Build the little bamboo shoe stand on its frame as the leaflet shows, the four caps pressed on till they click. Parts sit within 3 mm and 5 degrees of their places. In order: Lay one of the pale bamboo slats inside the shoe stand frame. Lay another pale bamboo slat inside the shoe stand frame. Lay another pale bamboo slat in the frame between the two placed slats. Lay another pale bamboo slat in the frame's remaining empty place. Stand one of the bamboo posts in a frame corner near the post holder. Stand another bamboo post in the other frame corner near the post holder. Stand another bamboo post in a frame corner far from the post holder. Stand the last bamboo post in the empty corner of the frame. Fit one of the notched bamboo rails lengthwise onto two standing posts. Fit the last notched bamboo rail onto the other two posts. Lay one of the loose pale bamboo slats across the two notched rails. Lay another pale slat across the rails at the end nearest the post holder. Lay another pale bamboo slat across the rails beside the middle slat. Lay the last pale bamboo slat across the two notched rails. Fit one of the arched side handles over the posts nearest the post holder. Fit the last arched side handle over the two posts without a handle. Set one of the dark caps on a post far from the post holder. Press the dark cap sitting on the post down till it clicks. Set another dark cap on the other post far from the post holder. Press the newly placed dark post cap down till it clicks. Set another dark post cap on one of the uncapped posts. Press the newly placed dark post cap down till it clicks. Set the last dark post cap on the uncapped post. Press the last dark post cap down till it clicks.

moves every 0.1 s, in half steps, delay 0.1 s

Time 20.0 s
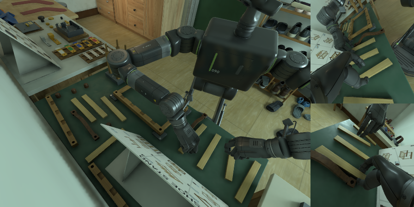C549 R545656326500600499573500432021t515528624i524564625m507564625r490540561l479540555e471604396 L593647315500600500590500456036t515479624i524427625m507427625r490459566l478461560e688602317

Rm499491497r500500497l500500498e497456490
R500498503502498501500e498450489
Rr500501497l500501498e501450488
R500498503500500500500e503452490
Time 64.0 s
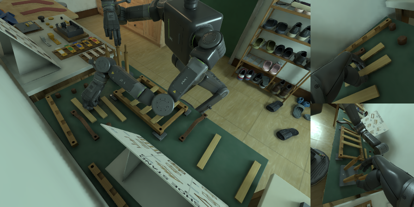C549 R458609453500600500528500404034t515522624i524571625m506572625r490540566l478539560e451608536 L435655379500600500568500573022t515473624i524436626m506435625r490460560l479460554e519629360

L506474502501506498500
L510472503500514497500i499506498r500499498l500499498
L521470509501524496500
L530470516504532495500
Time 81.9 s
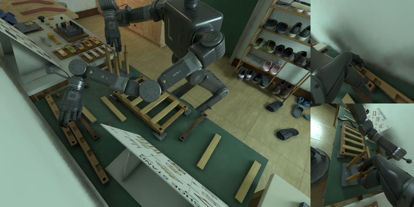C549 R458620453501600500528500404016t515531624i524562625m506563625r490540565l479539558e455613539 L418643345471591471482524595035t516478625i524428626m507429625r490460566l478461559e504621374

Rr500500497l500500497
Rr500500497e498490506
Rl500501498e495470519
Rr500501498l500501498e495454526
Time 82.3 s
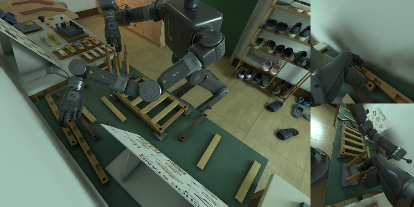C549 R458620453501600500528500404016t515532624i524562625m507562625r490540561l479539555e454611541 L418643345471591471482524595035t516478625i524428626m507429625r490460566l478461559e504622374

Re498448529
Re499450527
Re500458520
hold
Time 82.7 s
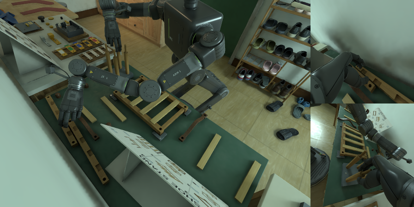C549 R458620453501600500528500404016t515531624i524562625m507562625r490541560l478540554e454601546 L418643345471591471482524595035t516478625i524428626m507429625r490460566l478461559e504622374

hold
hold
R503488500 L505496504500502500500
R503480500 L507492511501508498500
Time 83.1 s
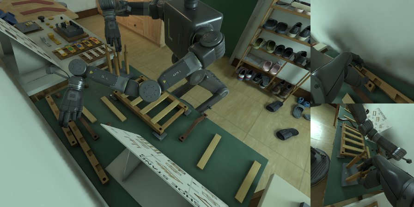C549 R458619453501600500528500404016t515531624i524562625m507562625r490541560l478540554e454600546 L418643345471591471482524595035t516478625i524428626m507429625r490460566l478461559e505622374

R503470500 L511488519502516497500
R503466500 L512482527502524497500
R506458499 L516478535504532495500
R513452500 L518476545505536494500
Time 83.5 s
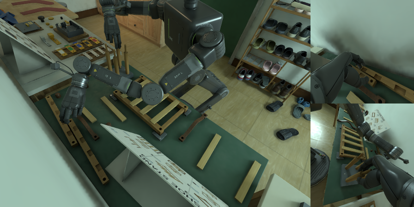C549 R458613453501600500528500404016t515531624i524562625m507562625r490541560l478540554e452597545 L419640351469592477498523597035t516478625i524428626m507429625r490460566l478461559e508625370

R532448502 L520474546506538492500
R555448505 L519474548506540492500
R580458499e490470490 L517474546503540492500
R594468490 L517474546503538492500e513500480
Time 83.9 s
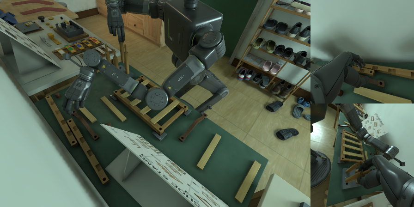C549 R467603453501600500528500404016t515531624i524562625m507562625r490541560l478540554e451592543 L423635361469595489525519595035t516478625i524428626m507429625r490460566l478461559e512627366

R592488468 L515478540502532494500e509496482
R581502449500500500500 L512480530502526494500
R568518429 L508490522501518496500
R559528422 L506492512501512498500
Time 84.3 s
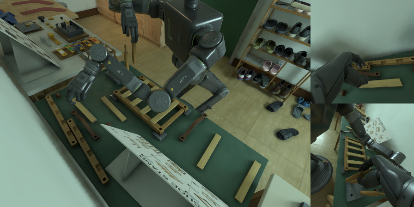C549 R483603444500600500528500404016t515531624i524562625m507562625r490541560l478540554e446589530 L425632368472596495543517588035t516478625i524428626m507429625r490460566l478461559e514627364

R548532429499500502500 L505494507
R539530447
R528522464
R519514479
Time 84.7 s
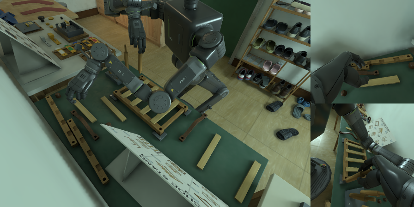C549 R492610432500600500528500404016t515531624i524562625m507562625r490541560l478540554e443590515 L426631369472596496546517587035t516478625i524428626m507429625r490460566l478461559e514627363

R509504492
hold
R502498501
hold
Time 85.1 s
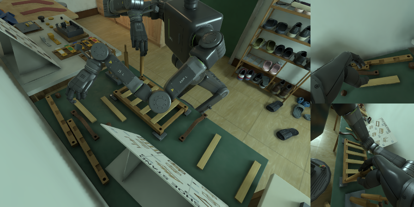C549 R493610431500600500528500404016t515531624i524562625m507562625r490541560l478540554e443590514 L425631369472596496546517587035t516478625i524428626m507429625r490460566l478461559e514627363

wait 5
R502498501
hold
hold
R503500500
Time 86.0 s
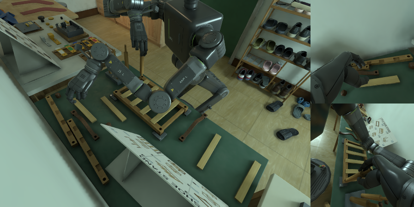C549 R492610431500600500528500404016t515531624i524562625m507562625r490541560l478540554e443590514 L425631369472596496546517587035t516478625i524428626m507429625r490460566l478461559e514627363

R504502498
R505504497
R504502498
R503504500
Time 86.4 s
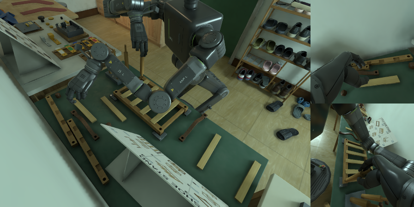C549 R493611431500600500528500404016t515531624i524562625m507562625r490541560l478540554e443591513 L425631369472596496546517587035t516478625i524428626m507429625r490460566l478461559e514627363

R502506501
R502508501
R500510503498500499500
R502510504
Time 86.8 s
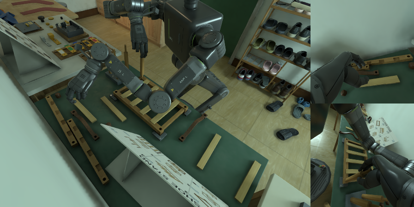C549 R493613431500600499528499404016t515531624i524562625m507562625r490541560l478540554e443592514 L425631369472596496546517587035t516478625i524428626m507429625r490460566l478461559e514627363

R502510504498500499500
R500510503t501505499m499496499r500501499
R500510503498500499500
R500510503
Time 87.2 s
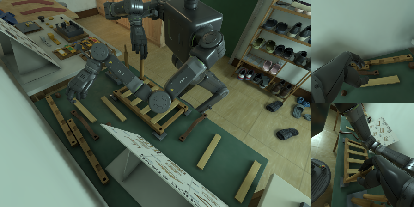C549 R493616431501600498528498404016t515531624i524562625m506562625r490542559l478540554e444595516 L425631369472596496546517587035t516478625i524428626m507429625r490460566l478461559e514627363

R500510503497500500500
R500508503
hold
R503498500
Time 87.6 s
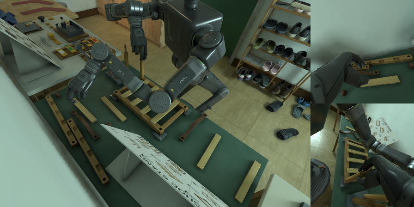C549 R492617432501600497528497404016t515531624i523562625m506561625r490542559l478540554e444596517 L426631369472596496546517587035t516478625i524428626m507429625r490460566l478461559e514627363

hold
hold
Rt499506499i500497499m500498499
R502498501
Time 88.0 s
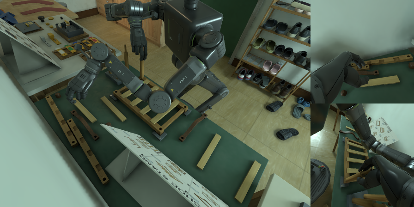C549 R492617432501600497528497404016t515531624i524562625m506561625r490542559l478540554e444596517 L425631369472596496546517587035t516478625i524428626m507429625r490460566l478461559e514627363

hold
Rt500505499
Rt500502500i500499500m500499500
Rt500499500i500501500m500500499
R502496501t500499500m500501500
Rt500498500i500502500m500502500
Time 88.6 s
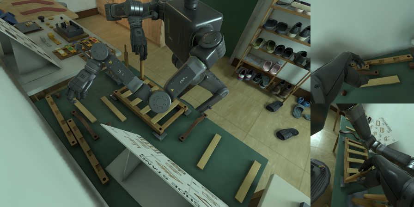C549 R492617432501600497528497404018t515530625i524563625m506563625r490542559l478540554e444596517 L425631369472596496546517587035t516478625i524428626m507429625r490460566l478461559e514627363

Rt500498500i500503500m500503500
R503498500t500496500i500505500m500505500
R503492500t500493500i500507500m500507500r500500502l500499502
R503482500l500499504
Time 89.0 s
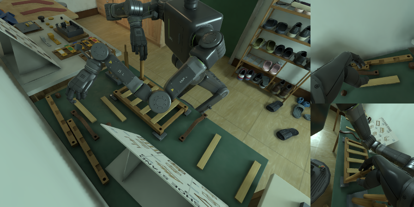C549 R492617432501600497528497404027t514526625i524568625m506568625r490542559l478540554e444596517 L425631369472596496546517587035t516478625i524428626m507429625r490460566l478461559e514627363

R503464500
R501448498r500500502l501500504
R497432498m501501500l501500502
R491424495r500500502
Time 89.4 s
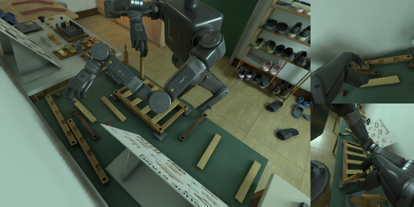C549 R492607431501600497528497404034t514522625i524571625m506571625r490542562l479539559e443590515 L425631369472596496546517587035t516478625i524428626m507429625r490460566l478461559e514627363

R481432498r500500502l500500501
R470448502
R458472521503500500500
R451492540r500499501
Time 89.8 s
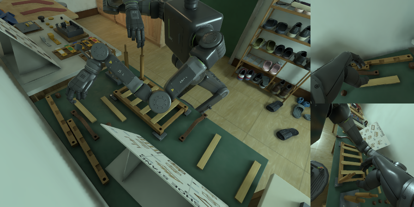C549 R486597432501600498528498404034t514522625i524571625m507572625r490542564l479539560e443585516 L426631368472596496546517587035t516478625i524428626m507429625r490460566l478461559e514627363

R445508564
R443514580
R444516591r500499501
R447516593502502501500
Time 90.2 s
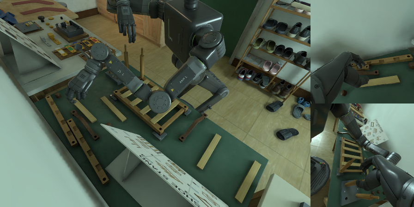C549 R474599447501600498528498404034t514522625i524571625m507572625r490541565l479539560e447590535 L425631369472596496546517587035t516478625i524428626m507429625r490460566l478461559e514627363

R450518596
R452518597e558508607
R453518595e565502602
R453520593e568496589
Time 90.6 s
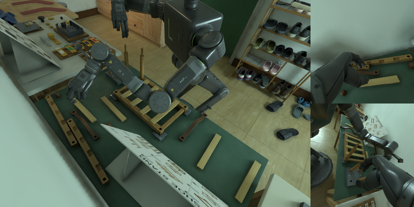C549 R464603467501600498527498404034t514522625i524571625m507572625r490540566l479539560e459593557 L425631369472596496546517587035t516478625i524428626m507429625r490460566l478461559e514627363

R450522593503500500500e570494583
R450526593
R451528588503500502500
R453532583
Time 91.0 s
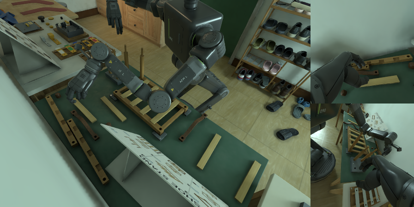C549 R454609486501600499527499404034t514522625i524571625m507572625r490540566l479539560e473590572 L425631369472596496546517587035t516478625i524428626m507429625r490460566l478461559e514627363

R460532567
R466530550
R475524531
R484516518
